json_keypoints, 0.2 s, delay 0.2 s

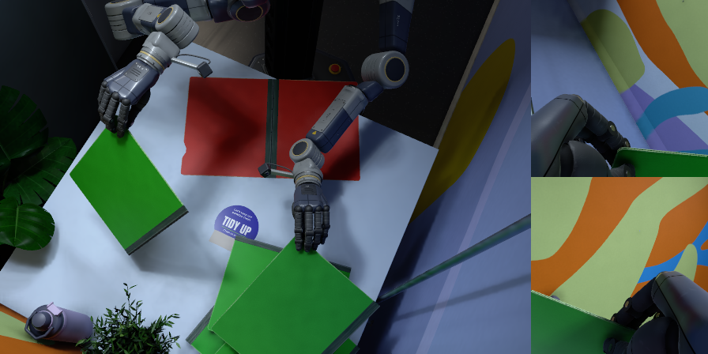R 374 -570 1123, 44 -57 -69, 43 -54 72, 0, tips 16 38 124, 21 51 125, 5 50 124, -12 48 121, -27 49 110. L 682 -282 959, 91 -33 -26, -25 9 -96, 0, tips 15 -35 123, 22 -47 124, 4 -49 126, -12 -46 122, -27 -49 109. Camera 889 -438 2089, -32 11 -94, 32 95 0
{"right": {"points": [321.1, -501.9, 1205.9, 369.8, -564.8, 1115.6, 378.4, -575.7, 1130.0], "thumb": [16.0, 37.5, 124.1], "index": [21.4, 50.7, 125.5], "middle": [4.7, 50.5, 123.9], "ring": [-11.9, 48.4, 120.7], "little": [-27.2, 49.4, 109.7]}, "left": {"points": [573.2, -242.2, 990.7, 679.3, -281.4, 949.4, 684.3, -283.1, 968.6], "thumb": [14.8, -35.1, 123.2], "index": [22.1, -46.9, 124.1], "middle": [3.8, -49.0, 125.7], "ring": [-12.3, -46.3, 121.6], "little": [-27.4, -48.6, 109.4]}}

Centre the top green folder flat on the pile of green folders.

{"right": {"points": [321.0, -501.7, 1206.0, 369.9, -564.7, 1115.8, 378.4, -575.6, 1130.2], "thumb": [19.0, 54.7, 118.0], "index": [19.5, 35.5, 118.4], "middle": [4.7, 49.5, 122.9], "ring": [-11.9, 45.4, 119.7], "little": [-27.1, 49.3, 109.7]}, "left": {"points": [566.7, -238.9, 956.8, 668.8, -276.8, 905.6, 675.4, -279.1, 924.3], "thumb": [15.7, -52.1, 117.0], "index": [19.6, -37.3, 119.2], "middle": [4.1, -42.4, 122.0], "ring": [-12.1, -45.6, 121.0], "little": [-27.0, -49.3, 109.3]}}
